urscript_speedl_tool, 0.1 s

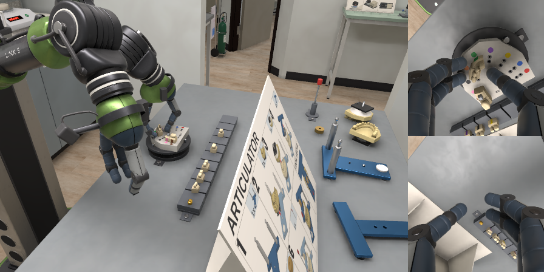R -119 336 383, -1 100 1, -62 -1 78, 23, tips 0 -21 146, 12 20 147, -12 20 146. L -111 430 694, -3 100 -1, 87 3 48, 25, tips 0 22 146, 12 -20 146, -12 -20 147. Base. Camera 500, 1 54 84, 100 -2 0

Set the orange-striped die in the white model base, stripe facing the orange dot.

speedl(in_tool([0.000, 0.000, 0.000, 0.00, 0.00, 0.00]), a=5) # right
rq_move(208) # right
set_thumb([0.000, 0.000, 0.000]) # right
set_index([0.000, 0.000, 0.000]) # right
set_middle([0.000, 0.000, 0.000]) # right
speedl(in_tool([-0.061, 0.007, -0.091, 0.00, 0.02, 0.26]), a=5) # left
rq_move(202) # left
set_thumb([0.000, 0.000, 0.000]) # left
set_index([0.000, 0.000, 0.000]) # left
set_middle([0.000, 0.000, 0.000]) # left
set_base([0.000, 0.000, 0.00])
